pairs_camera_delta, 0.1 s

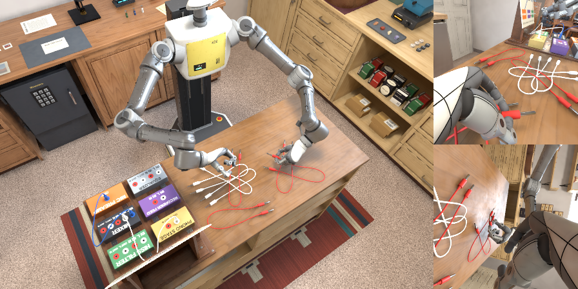R 68 104 1263, 73 62 28, 43 -75 51, 12, tips 17 31 122, 18 71 124, 7 47 80, -11 43 71. L 288 64 1465, -64 25 73, 30 -79 53, 1, tips 17 -37 122, 19 -61 123, 7 -47 74, -11 -44 66. Base. Camera 1288, 2 -55 -83

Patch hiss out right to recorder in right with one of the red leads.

R: position x=+0 y=-1 z=+0 grip=-1 thumb thumb_x=+1 thumb_y=+0 thumb_z=+0 index index_x=-1 index_y=+1 index_z=-1 middle middle_x=+0 middle_y=+0 middle_z=+0 ring ring_x=+0 ring_y=+1 ring_z=+0 | L: position x=-3 y=-33 z=-46 rotation rx=-1.0 ry=+4.2 rz=+0.2 grip=-1 thumb thumb_x=+0 thumb_y=-7 thumb_z=-2 index index_x=+1 index_y=+6 index_z=-2 middle middle_x=+0 middle_y=+0 middle_z=-3 ring ring_x=+0 ring_y=-1 ring_z=-3 | base forward=+0 left=+0 turn_left=+0.0
